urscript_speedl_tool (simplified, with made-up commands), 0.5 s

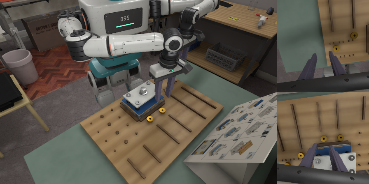R 112 507 506, 0 100 1, -89 0 -46, 42. L 228 516 752, 0 100 0, -74 0 -68, 42. Base. Camera 619, 1 69 72, 100 -1 0

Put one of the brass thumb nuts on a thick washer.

right: speedl(in_tool([0.028, 0.004, 0.072, 0.00, 0.00, 0.00]), a=5)
right: rq_move(170)
left: speedl(in_tool([0.000, 0.000, 0.000, 0.00, 0.00, 0.00]), a=5)
left: rq_move(171)
set_base([0.000, 0.000, 0.000])
